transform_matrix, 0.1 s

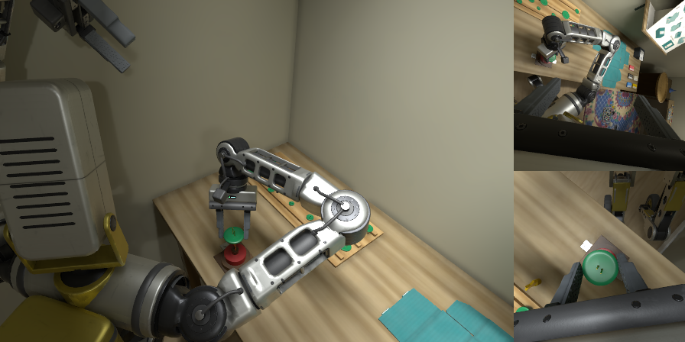R 293 -175 121, -36 -9 -93, -24 97 0, 52. L 226 -43 581, 1 -71 -70, -54 -60 59, 110. Base. Camera -181 -378 754, 73 22 -64, 29 -96 0
right matrix: -0.902 -0.236 -0.363 0.293 -0.218 0.972 -0.090 -0.175 0.374 -0.002 -0.927 0.121; gripper: 0.052
left matrix: 0.843 -0.538 0.011 0.226 -0.372 -0.598 -0.711 -0.043 0.389 0.595 -0.704 0.581; gripper: 0.110
base: 0.000 0.000 0.000

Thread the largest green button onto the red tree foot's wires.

right matrix: -0.902 -0.236 -0.362 0.293 -0.218 0.972 -0.089 -0.175 0.373 -0.001 -0.928 0.097; gripper: 0.047
left matrix: 0.843 -0.538 0.011 0.226 -0.372 -0.598 -0.710 -0.044 0.389 0.594 -0.704 0.581
